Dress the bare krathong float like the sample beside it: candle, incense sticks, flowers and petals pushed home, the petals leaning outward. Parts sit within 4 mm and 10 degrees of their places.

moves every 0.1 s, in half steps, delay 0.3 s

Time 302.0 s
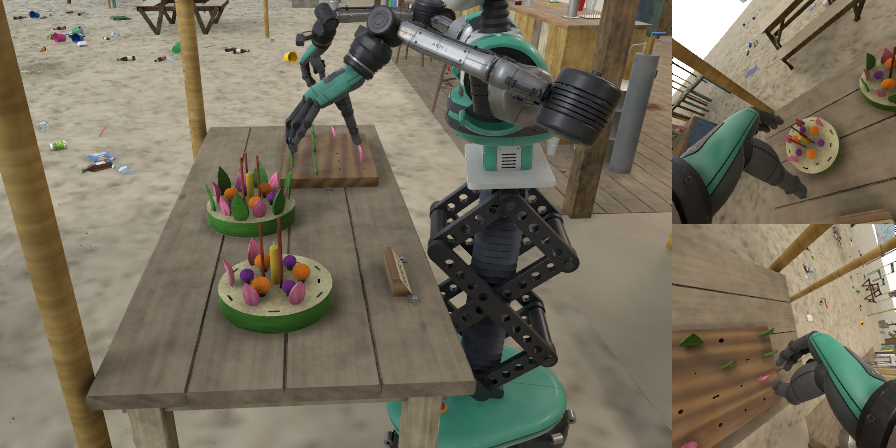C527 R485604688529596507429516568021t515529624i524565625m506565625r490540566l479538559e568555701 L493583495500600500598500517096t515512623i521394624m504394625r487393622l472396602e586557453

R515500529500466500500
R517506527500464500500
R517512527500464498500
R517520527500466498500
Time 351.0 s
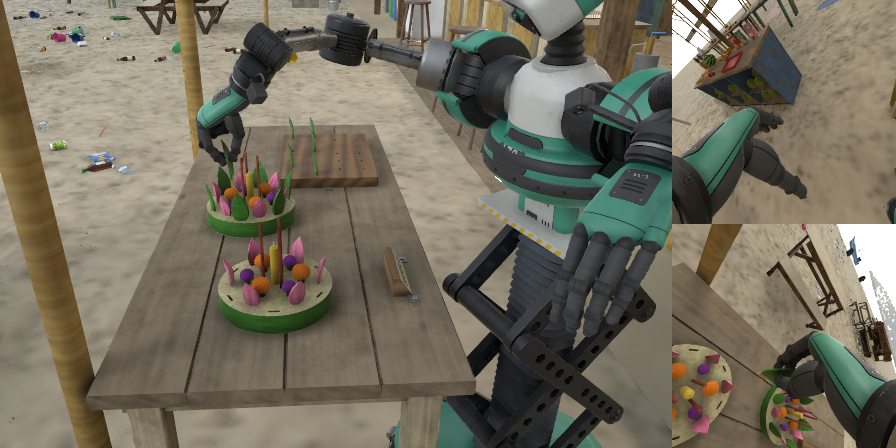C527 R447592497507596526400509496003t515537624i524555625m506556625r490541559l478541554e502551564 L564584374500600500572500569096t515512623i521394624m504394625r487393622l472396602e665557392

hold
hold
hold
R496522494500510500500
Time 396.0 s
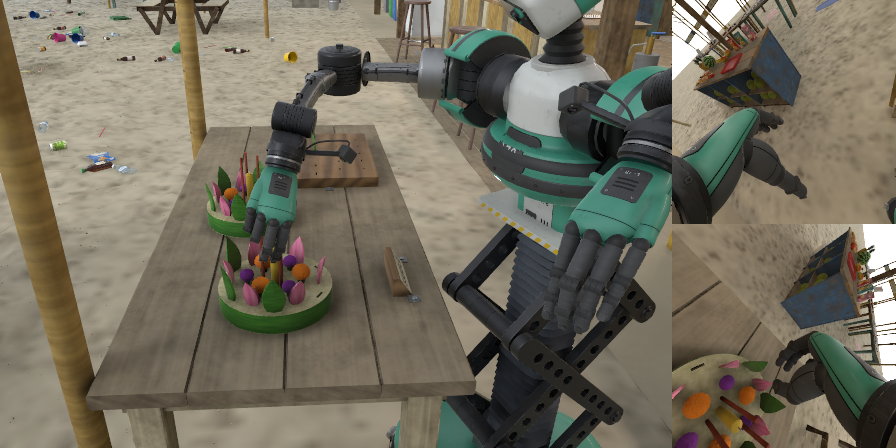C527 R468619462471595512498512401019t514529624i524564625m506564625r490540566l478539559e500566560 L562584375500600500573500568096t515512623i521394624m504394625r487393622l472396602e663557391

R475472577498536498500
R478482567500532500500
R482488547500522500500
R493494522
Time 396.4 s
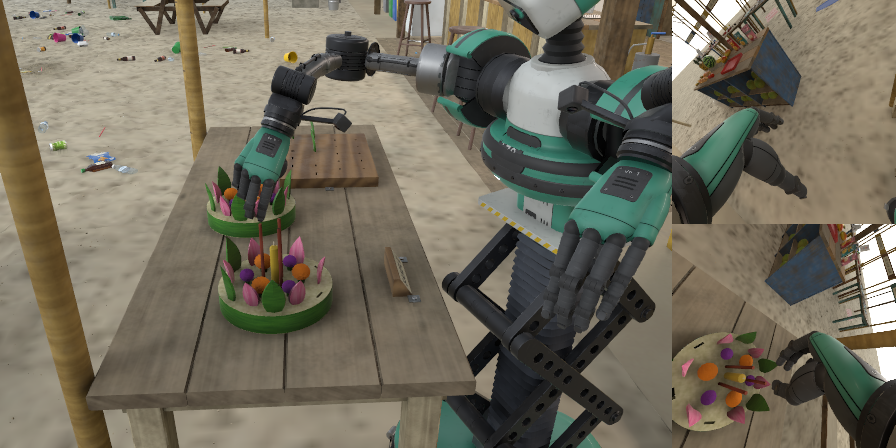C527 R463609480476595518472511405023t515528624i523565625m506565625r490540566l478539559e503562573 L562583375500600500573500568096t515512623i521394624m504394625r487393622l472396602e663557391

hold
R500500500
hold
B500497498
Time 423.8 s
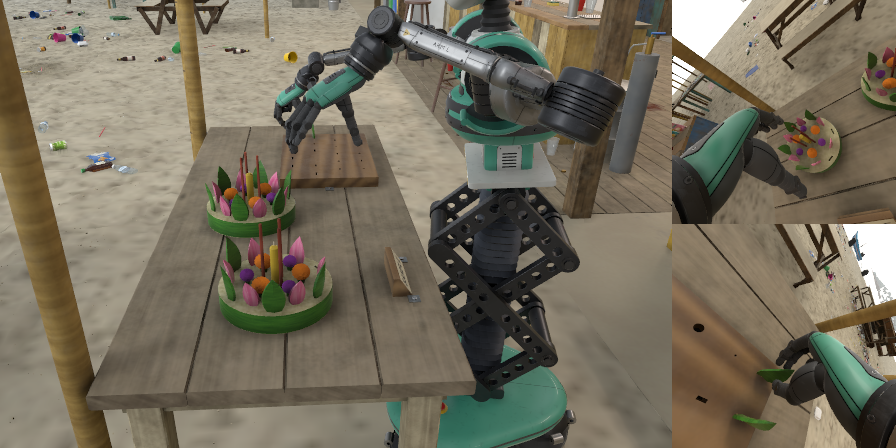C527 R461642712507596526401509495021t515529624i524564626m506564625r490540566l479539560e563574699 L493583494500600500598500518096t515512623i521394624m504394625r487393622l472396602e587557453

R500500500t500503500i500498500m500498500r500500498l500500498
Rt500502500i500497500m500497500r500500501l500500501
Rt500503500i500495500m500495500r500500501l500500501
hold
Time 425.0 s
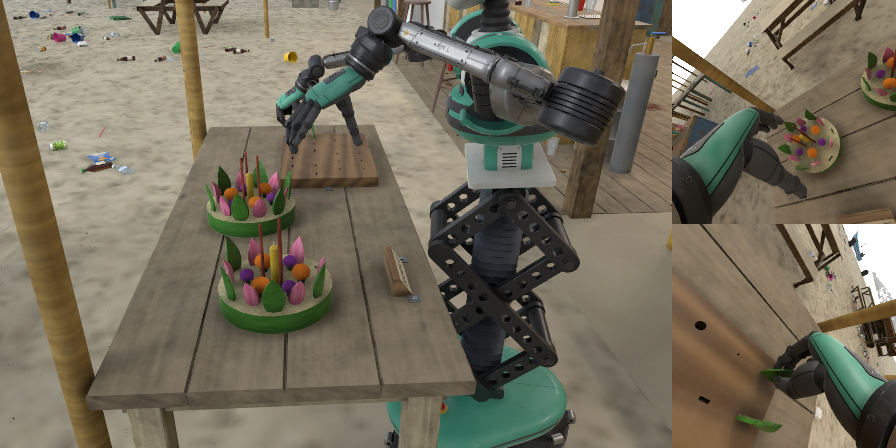C527 R461644712507596526401509494004t515535625i524554625m506555625r490540566l479539560e563575699 L493583494500600500598500518096t515512623i521394624m504394625r487393622l472396602e587557453

Rt501505499r500500497l501501498
hold
R500498500m500497499r500501498l500501498
R500488500e500488502
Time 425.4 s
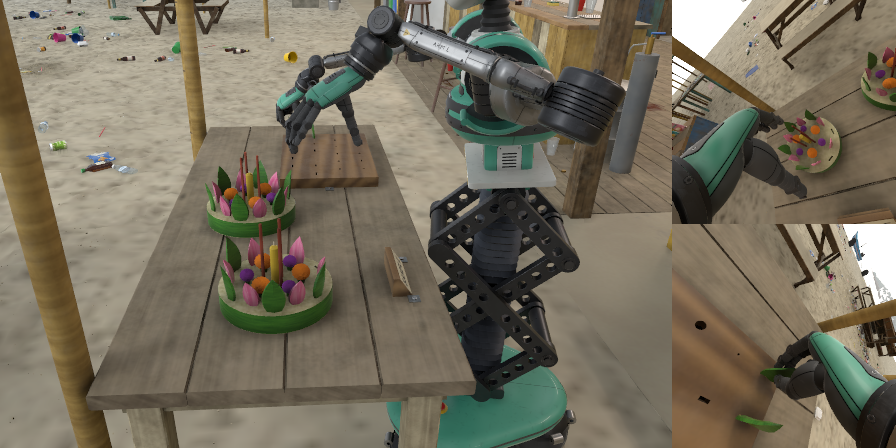C527 R461644712507596526401509494003t515537624i524555625m506555625r490540562l479539556e563575699 L493583494500600500598500518096t515512623i521394624m504394625r487393622l472396602e587557453

R500474500
R500460500t500507498r500501498l500500499
R502450498500502500500
R502434498500504500500
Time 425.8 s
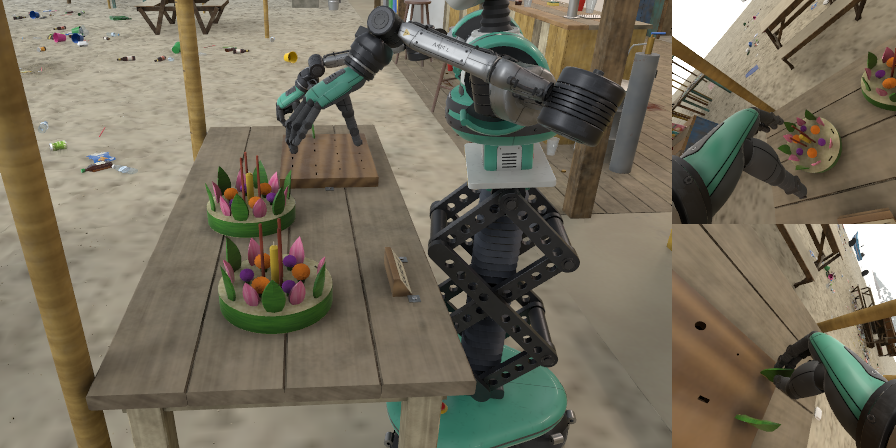C527 R461642712507596527401509494003t515536624i523555625m506554625r490541560l479540554e563574699 L493584494500600500598500518096t515512623i521394624m504394625r487393622l472396602e587557453

R504418496500506500500
R504402488500512500500
R509398482500520500500
R511404476500530500500e500468500
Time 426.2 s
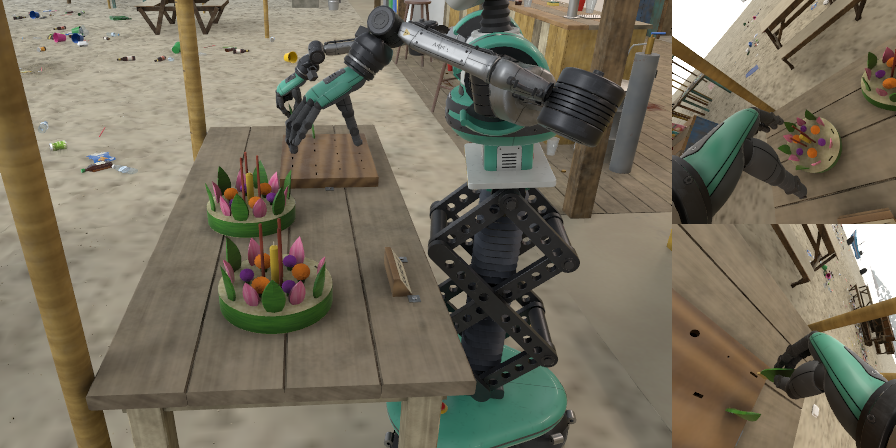C527 R461630712507596526400509496003t515537624i523555625m506555625r490542559l479540554e564571700 L493583494500600500598500518096t515512623i521394624m504394625r487393622l472396602e587557453

R513416472500536498500e494468496
R513432468500536498500e490474494
R511444468500536500500e486476491
R513458468502538500500
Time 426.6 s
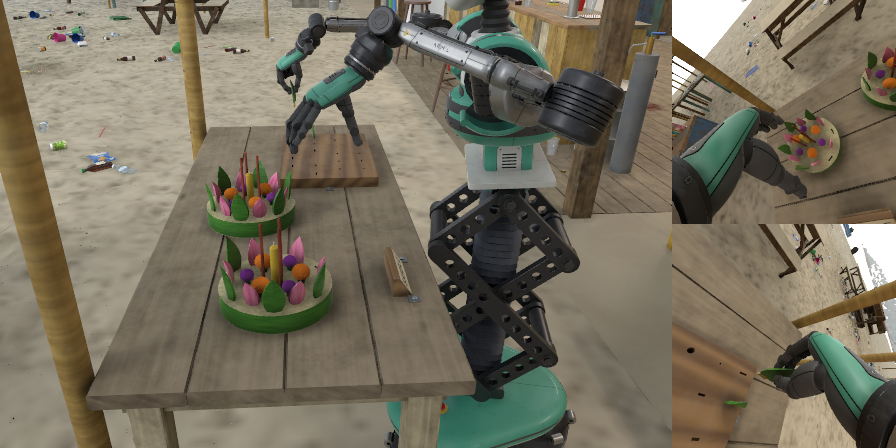C527 R463610708511596524401508513003t515537624i523555625m506555625r490542559l479540554e566565701 L493584494500600500598500518096t515512623i521394624m504394625r487393622l472396602e586557453

R513464468502538500500
R513474468500538500500
R513478468500538500500
R513482468500536498500
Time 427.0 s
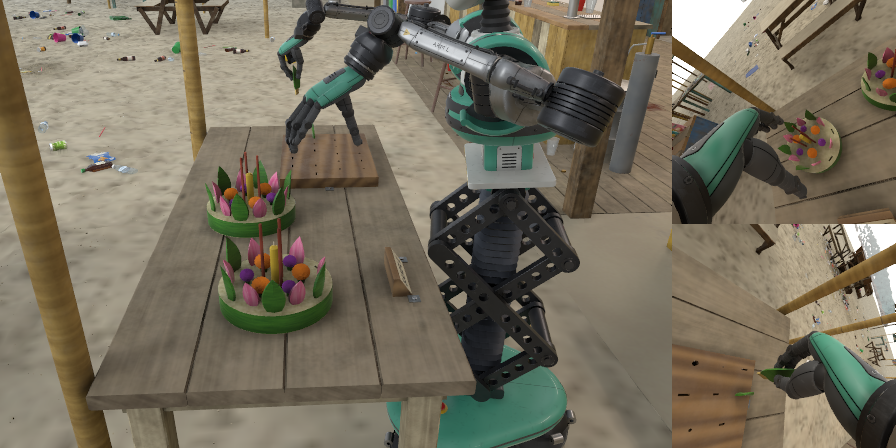C527 R466599701517596521408508539003t515537624i523555625m506555625r490542559l479540554e563560699 L493583494500600500598500518096t515512623i521394624m504394625r487393622l472396602e587557453

R513484468500536498500
R515486471500538500500
R515490471500538500500
R513492468500536500500
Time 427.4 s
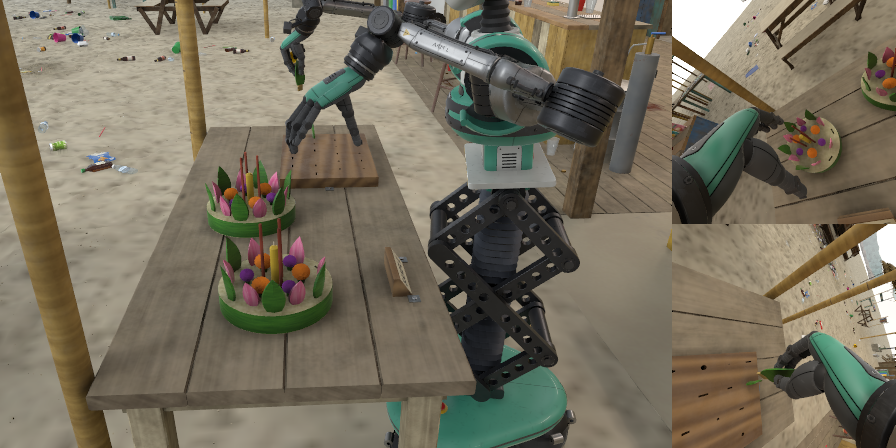C527 R469594694523596515423509563003t515537624i523555625m506555625r490542559l479540554e559558697 L493584494500600500598500518096t515512623i521394624m504394625r487393622l472396602e587557453

R513494470500534500500e479488483
R509496482500522498500
hold
hold
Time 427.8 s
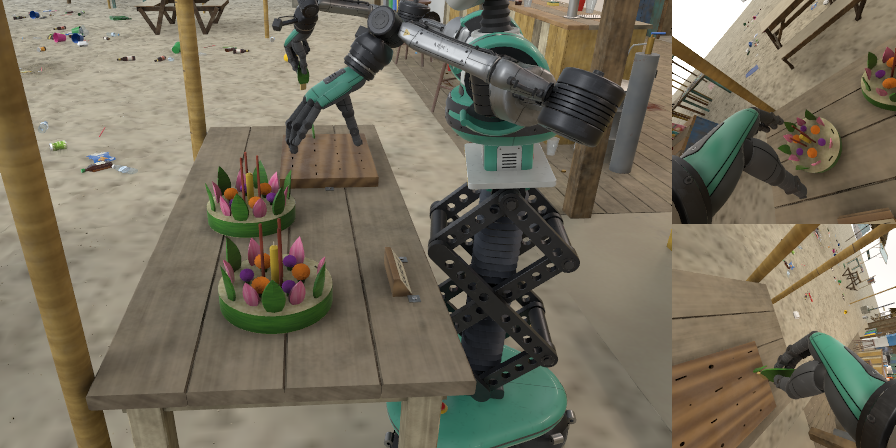C527 R472592687525596508443508581003t515537624i523555625m506555625r490542559l479540554e554556693 L493583494500600500598500518096t515512623i521394624m504394625r487393622l472396602e587557453

hold
hold
hold
B500505505
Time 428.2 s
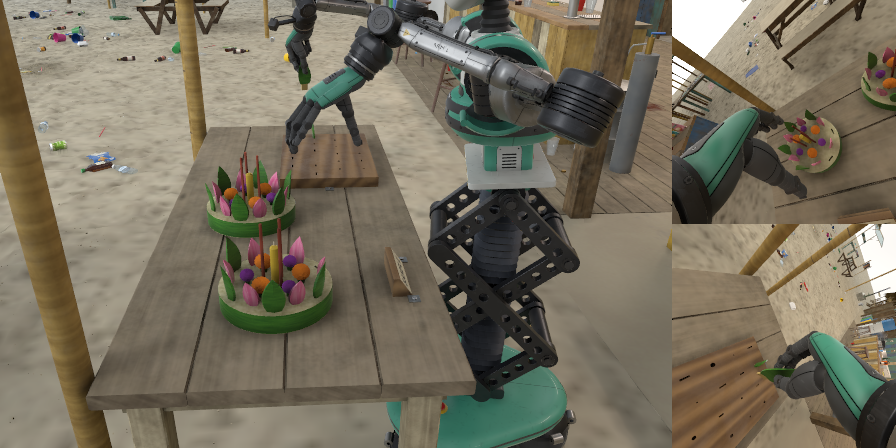C527 R473592685527596506448509585003t515537624i523555625m506555625r490542559l479540554e552555692 L493583494500600500598500518096t515512623i521394624m504394625r487393622l472396602e587557453

B500513514
B500522524
B500531534
B500539542
B499546550
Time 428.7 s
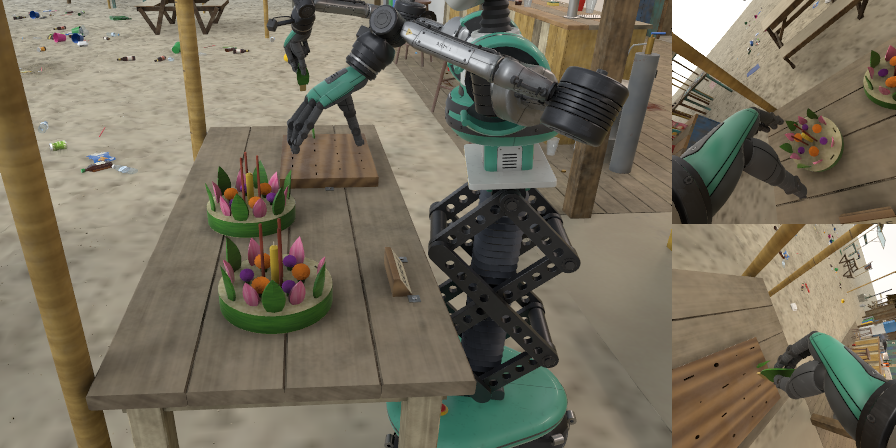C527 R471593682527596506447509584003t515537624i523555625m506555625r490542559l479540554e550555689 L494583491500600499598500520096t515512623i521394624m504394625r487393622l472396602e588557450

B498551556
B498555560
B498558563
B498559564
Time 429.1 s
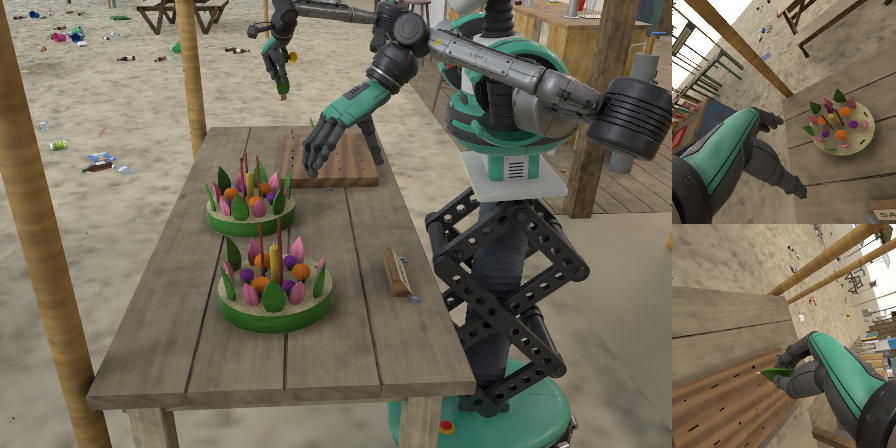C527 R457592650526596510437509577003t515537624i523555625m506555625r490542559l479540554e534555667 L503583463500600500595500531096t515512623i521394624m504394625r487393622l472396602e601557435

B498559564
R502498500500500502500 B498557562
B498553558
B499548553
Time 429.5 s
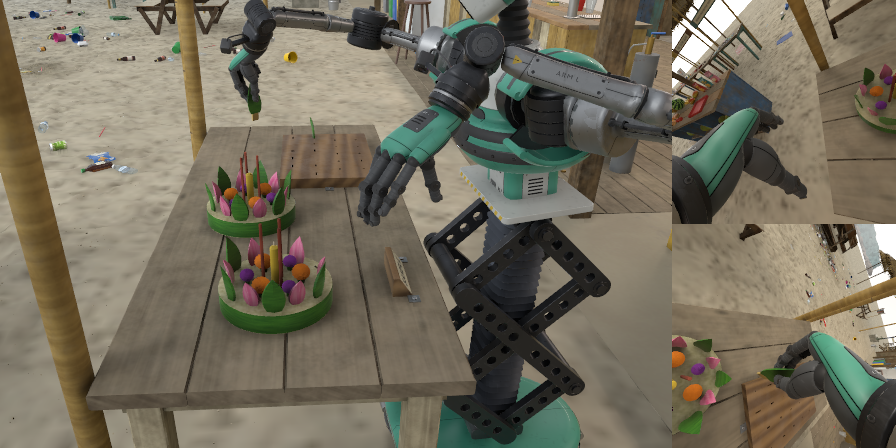C527 R443592599523596515424509564003t515537624i523555625m506555625r490542559l479540554e517555630 L523584423500600500588500548096t515512623i521394624m504394625r487393622l472396602e625557414

R502500506 B499542546
Rt501506498m500496498 B500534538
B500526529
B500517519
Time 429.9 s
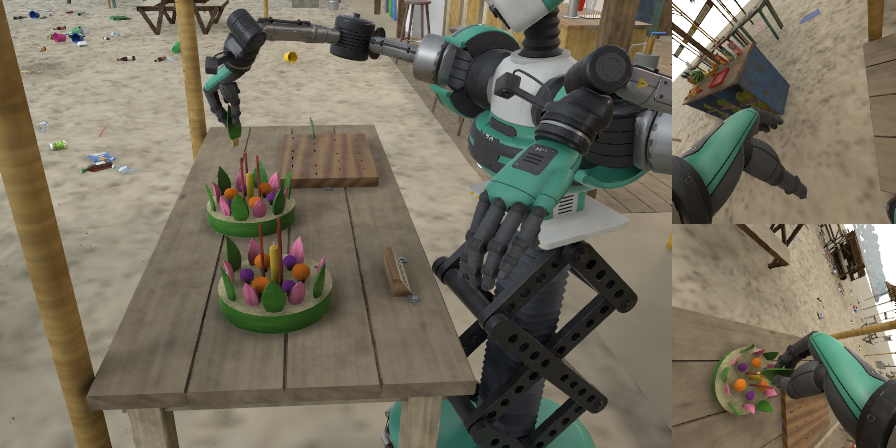C527 R440592548520596519414508550003t515537624i523555625m506555625r490542559l479540554e506555593 L549584390500600500578500563096t515512623i521394624m504394625r487393622l472396602e651557399

B500508509
hold
hold
hold
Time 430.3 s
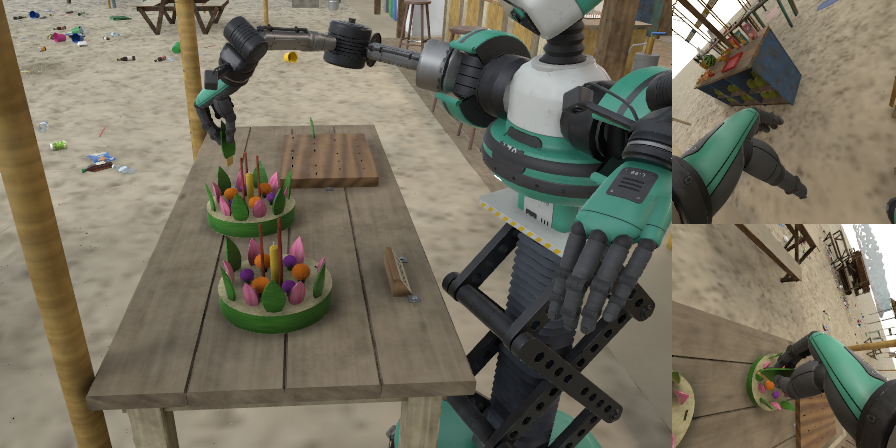C527 R442592523518596520410508542003t515536624i523555625m506554625r490542559l479540554e504555573 L565584374500600500572500569096t515512623i521394624m504394625r487393622l472396602e665557393

hold
hold
hold
hold
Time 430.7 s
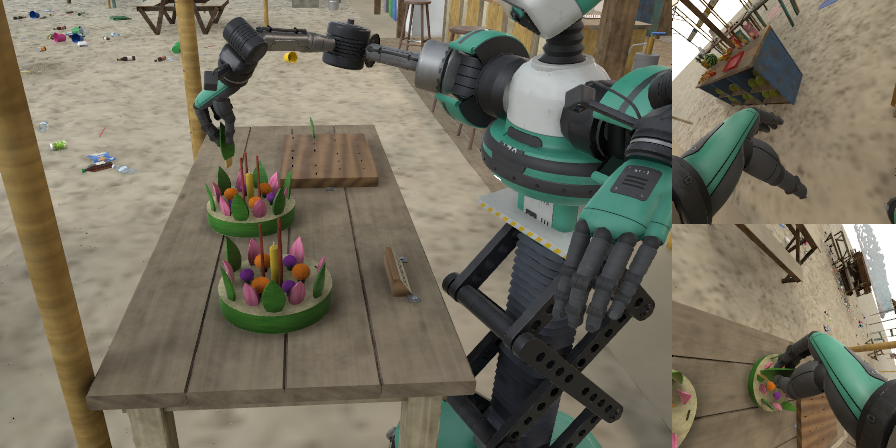C527 R441592523518596520409508542003t515536624i523555625m506554625r490542559l479540554e504555572 L565583375500600500572500570096t515512623i521394624m504394625r487393622l472396602e666557393

hold
R510500496500516500500
R524498489500532500500e495490480
R531498485500538500500e495476476
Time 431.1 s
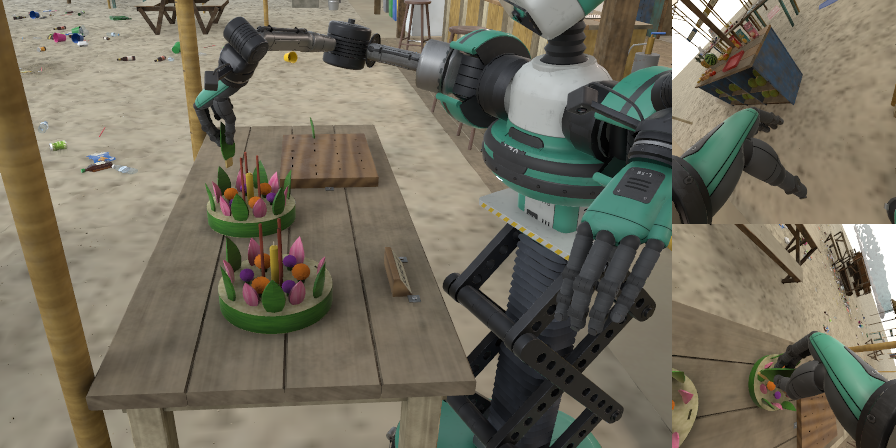C527 R442592522518596520409508542003t515536624i523555625m506554625r490542559l479540554e504555572 L565584374500600500572500570096t515512623i521394624m504394625r487393622l472396602e666557392

R528500487500538500500e499470476 Le500500500
R528504487500538500500e501470476
R528506489500538500500e501472476
R526508489500538500500e501476476
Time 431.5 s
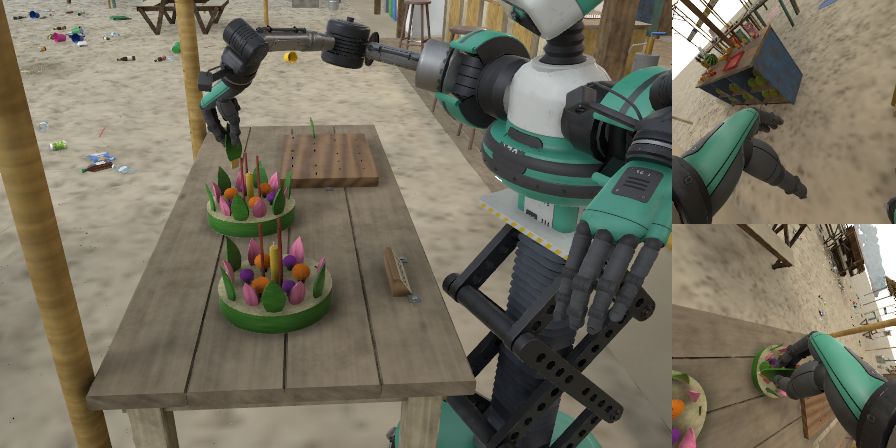C527 R446592520521596516419508557003t515536624i523555625m506554625r490542559l479540554e503553569 L565584374500600500572500570096t515512623i521394624m504394625r487393622l472396602e665557392

R528514489500538500500e501480478
R528518487500538500500e501476474
R529522485500538500500e501482476
R529530483500538500500e499494478
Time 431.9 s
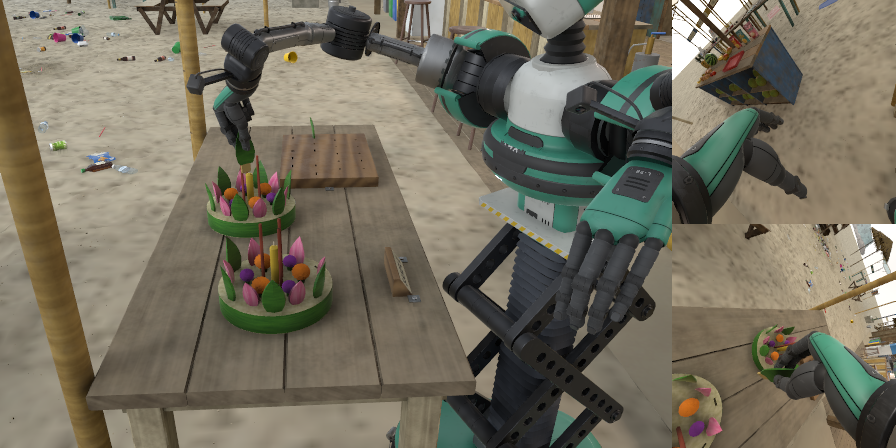C527 R452593518525596509438508578003t515536624i523555625m506554625r490542559l479540554e503547564 L565584375500600500572500570096t515512623i521394624m504394625r487393622l472396602e666557392

R531540483500536500500e495506480
R529554483500536498500e497504480
R529568483500536498500e495506476
R525582485498532500500e493514480
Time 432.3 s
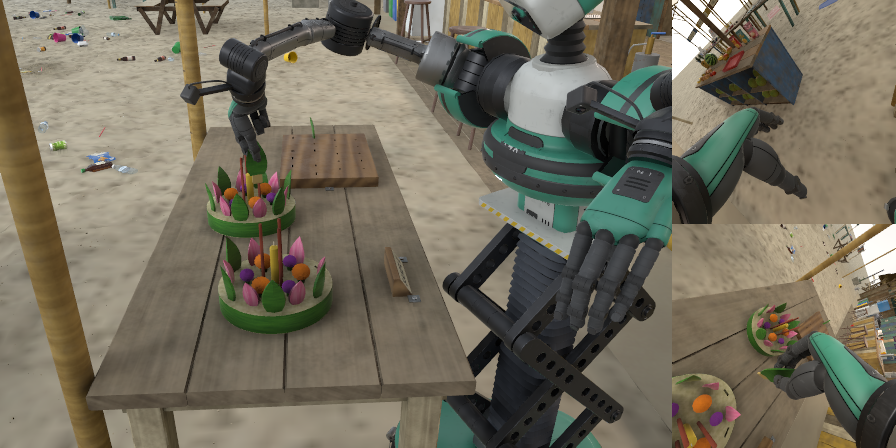C527 R458598514526597502462508592003t515536624i523555625m506554625r490542559l479540554e503544559 L565584374500600500572500570096t515512623i521394624m504394625r487393622l472396602e666557392

R520596491498524500500
R512592494500516500500
R504578496500508500500
R502562498
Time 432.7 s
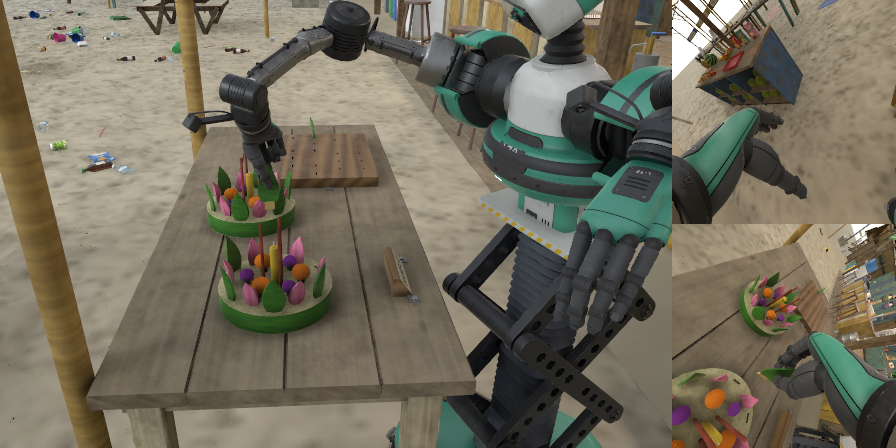C527 R464613510526596495487508599003t515536624i523555625m506554625r490542559l479540554e502546555 L565583374500600500572500570096t515512623i521394624m504394625r487393622l472396602e666557392

R502546500
R502522500
R500506500
hold
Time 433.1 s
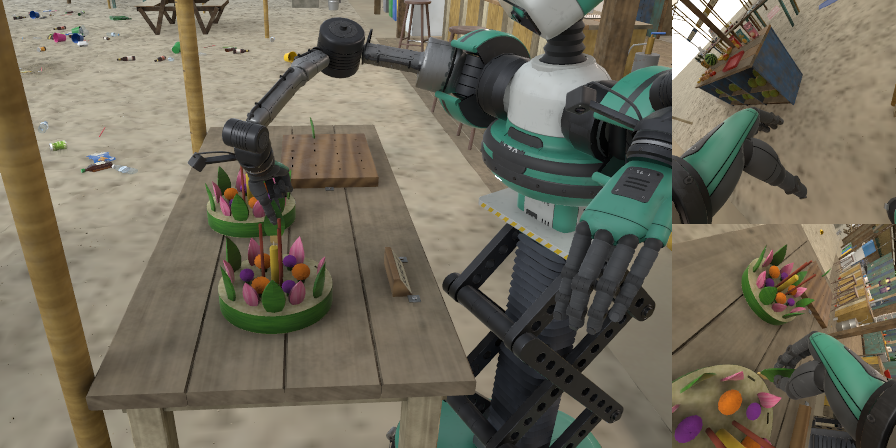C527 R465630509526596493495508600003t515536624i523555625m506554625r490542559l479540554e500554552 L565584374500600500572500570096t515512623i521394624m504394625r487393622l472396602e666557392

hold
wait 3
R498504494500498500500
R496510488502494500500
R498512490
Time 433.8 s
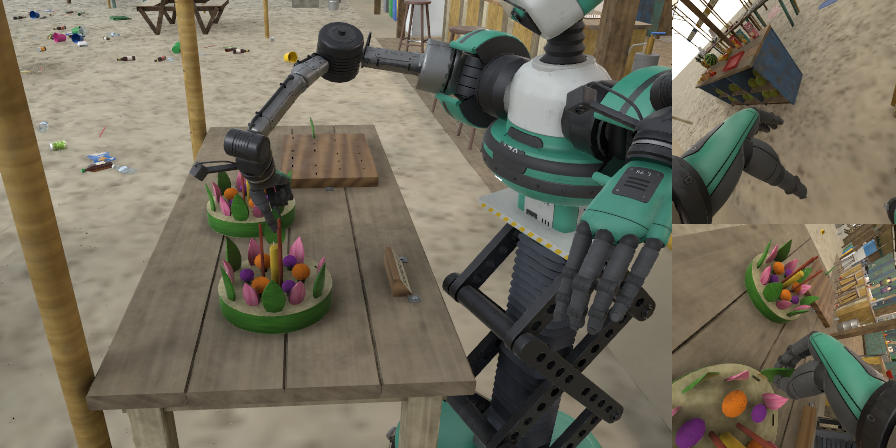C527 R465633509526596493494508599003t515536624i523555625m506554625r490542559l479540554e499555552 L565583374500600500572500570096t515512623i521394624m504394625r487393622l472396602e666557392

R502510498
R504506502i500498499
R504506504
R504506504
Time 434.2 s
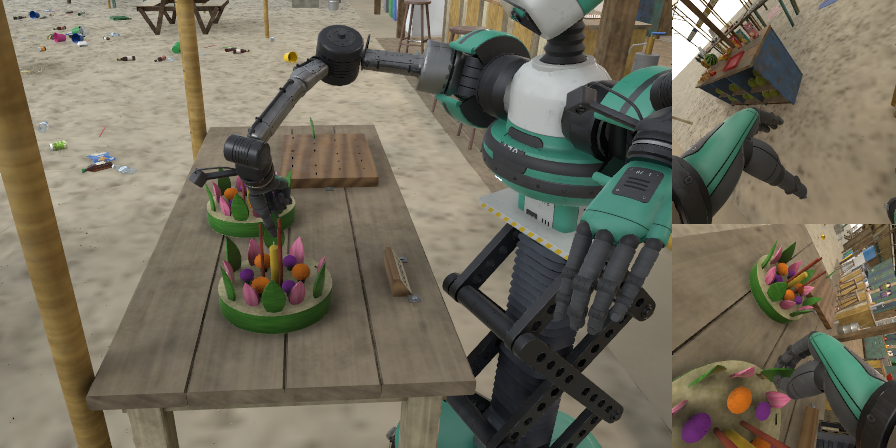C527 R465635507526596495492507599003t515536624i523555625m506554625r490542559l479540554e499556550 L565584374500600500572500570096t515512623i521394624m504394625r487393622l472396602e666557392

R504508502
R502510500
R500514500
R498516500e500502494
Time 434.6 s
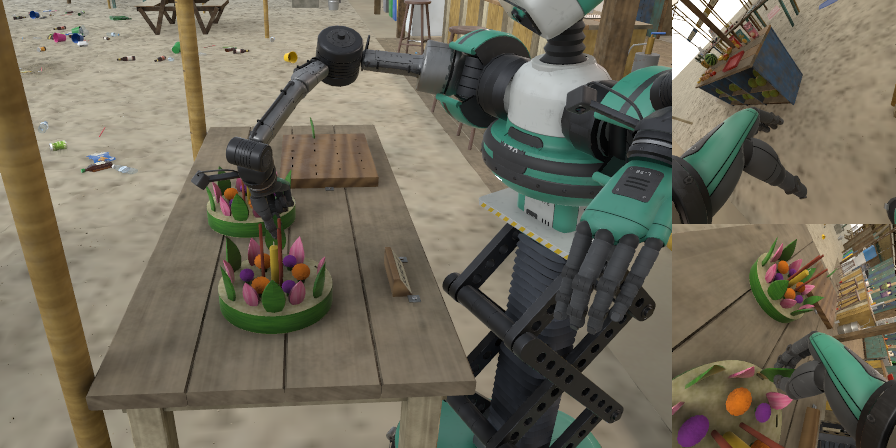C527 R466637508526597495492507599003t516537624i524555625m506554625r490542559l479540554e499557550 L565583375500600500572500570096t515512623i521394624m504394625r487393622l472396602e666557392

R498514498e500500492
R500512498
R500512498
R500508500
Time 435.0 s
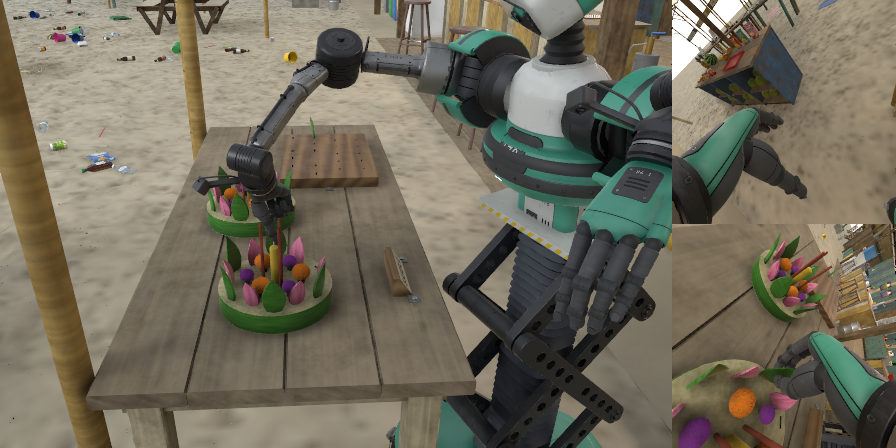C527 R466640508526596495492507599003t515537624i524555625m506554625r490542559l479540554e499558550 L565584374500600500572500570096t515512623i521394624m504394625r487393622l472396602e666557392

hold
hold
hold
hold
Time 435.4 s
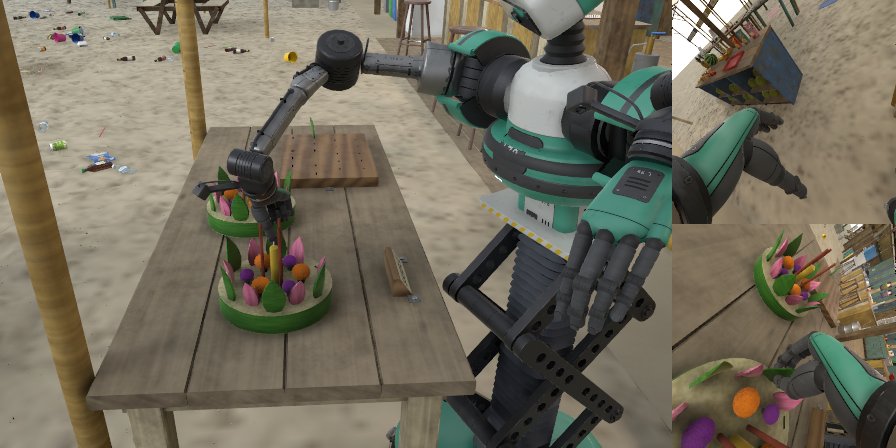C527 R466641507526597495492507599003t515537624i524555625m506554625r490542559l479540554e499559548 L565583374500600500572500570096t515512623i521394624m504394625r487393622l472396602e666557392

R500500500t500503499i500499500m500498499
R500498500t500499500i500500501m500499500
Ri500501500m500501500
Rt500499500i500502500m500502500
Rt500498500i500503499m500503500
Rt500497500i500503500m500503500
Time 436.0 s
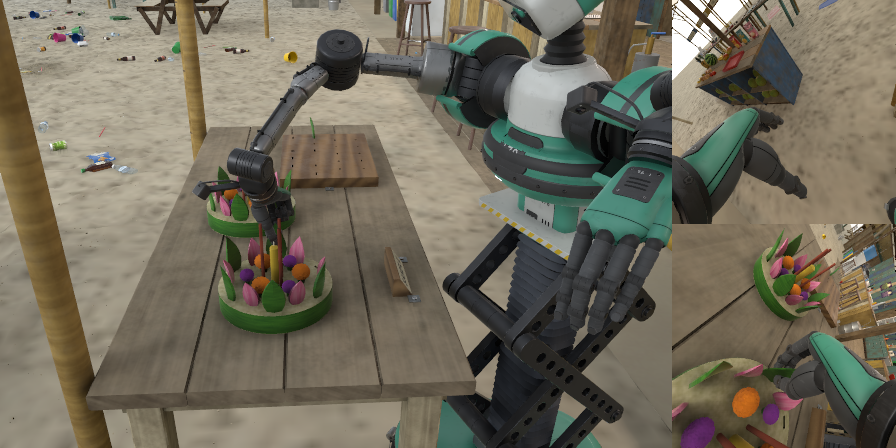C527 R466641507526597495492507599004t515536624i524555626m506554625r490542559l479540554e499559548 L565584374500600500572500570096t515512623i521394624m504394625r487393622l472396602e666557392

Rt500494500i500507500m500508500r500500502l500500502
R500498502t500496500r500498503l500500503
R500484502r500497504l500500503
R500464506r500498503
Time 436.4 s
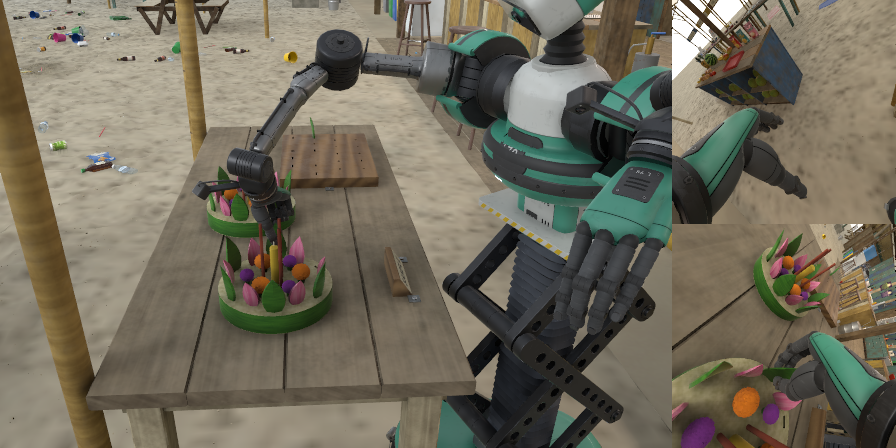C527 R466641507526597495492507599009t515533624i524558625m506557625r490542559l479540554e499559548 L565583374500600500572500570096t515512623i521394624m504394625r487393622l472396602e665557392

R498442510r500500502l500500502
R495424516500498500500r500500502
R489420520500490500500r500500502e511458528
R485432521500476500500r500500502e511460522
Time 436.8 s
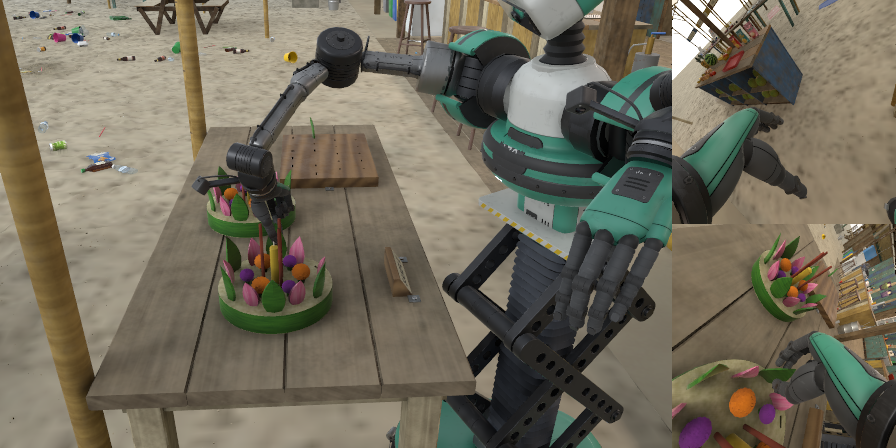C527 R466638508526597495492507599019t515530624i524564625m506564625r490539563l478540557e499557550 L565584374500600500572500570096t515512623i521394624m504394625r487393622l472396602e665557392

R481448523500468500500r500501502l501499502
R481460521500466500500t500499500i500501500m500501500
R481468521502464498500t500498500i500502500m500502500l500499501
R481472521502464498500
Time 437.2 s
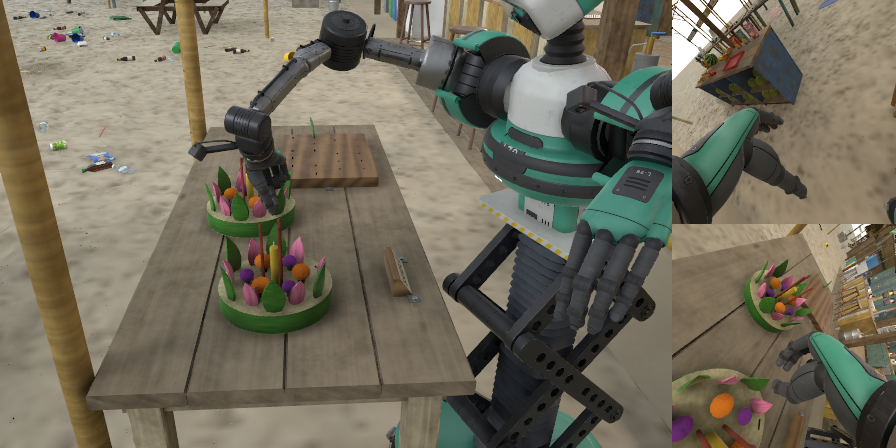C527 R464622512526597497484508598020t515529624i524564625m506564625r490539565l478540558e501549555 L565583374500600500572500570096t515512623i521394624m504394625r487393622l472396602e665557392

R479476521500464500500t500499500
R479478519500464500500
R479480519500464500500
R481484519500466500500
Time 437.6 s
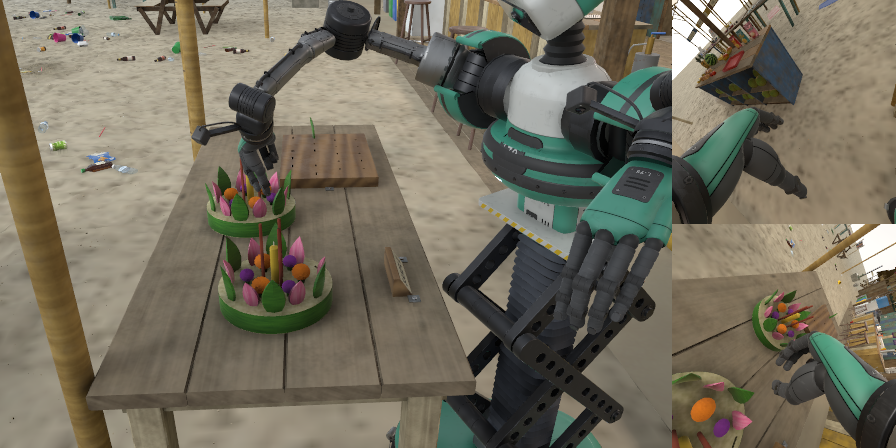C527 R460615517526596504459508591023t515528624i524565625m506566625r490540566l478539560e503545561 L565583374500600500572500570096t515512623i521394624m504394625r487393622l472396602e665557392

R481486519500466500500e513488528
R481486521500464500500
R479486519500464500500
R479488519500464500500
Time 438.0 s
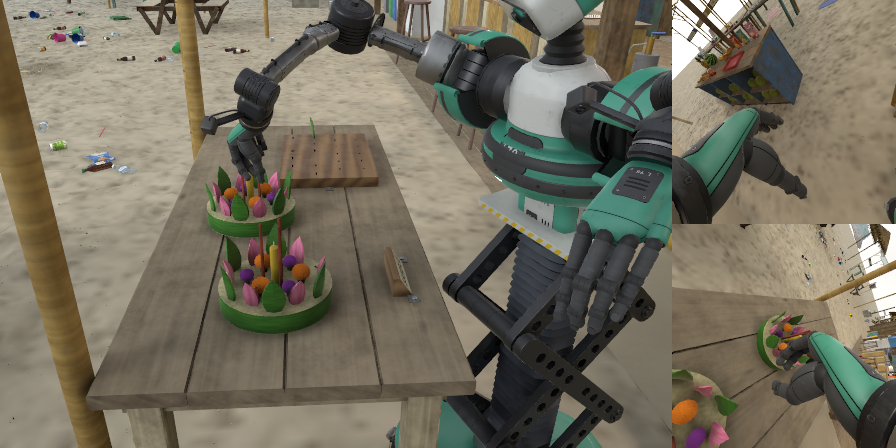C527 R455611521524596510436508577023t515528624i524566625m506566625r490540566l478539560e505544567 L565583374500600500572500570096t515512623i521394624m504394625r487393622l472396602e665557392

R481490519500464500500
R481490519500466500500e511516538
R485492515500474500500e507516528
R494496508e503512516
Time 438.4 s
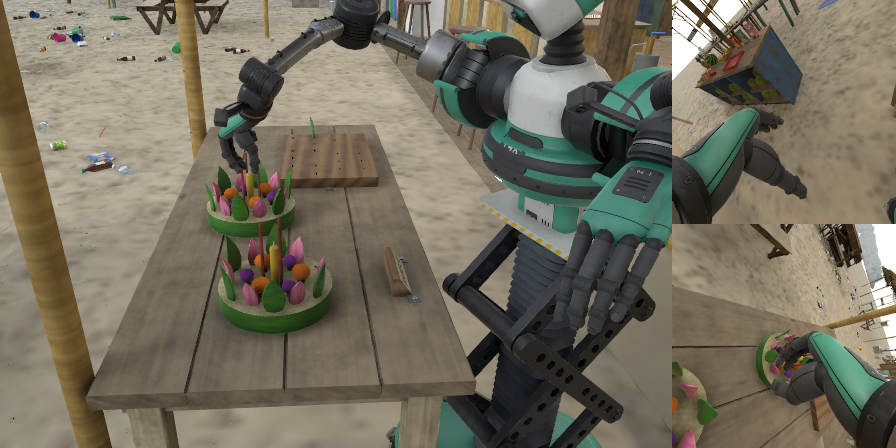C527 R451608526521596517418508557023t515528624i524566625m506566625r490540566l478539560e508543574 L565583374500600500572500570096t515512623i521394624m504394625r487393622l472396602e665557392

Re502504506
hold
hold
B500498497
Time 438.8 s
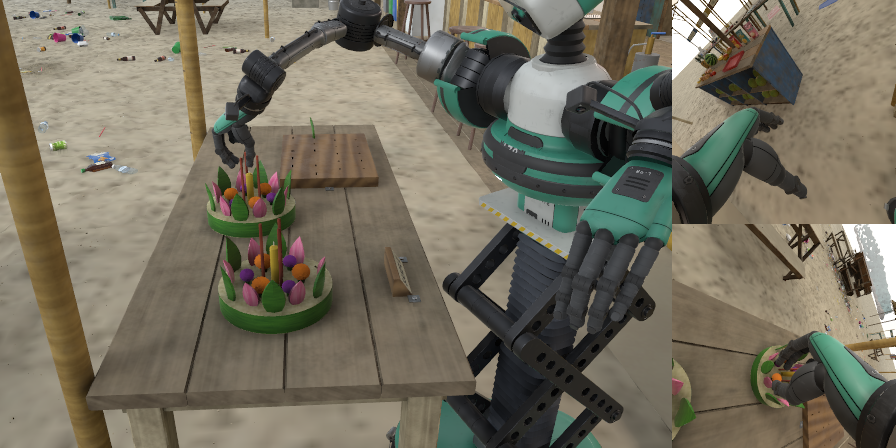C527 R448607529518596521409508541023t515528624i524566625m506566625r490540566l478539560e509545580 L565583375500600500572500570096t515512623i521394624m504394625r487393622l472396602e666557392

B500491490
B499481480
B498472470
R496504512498500500500 B498464461
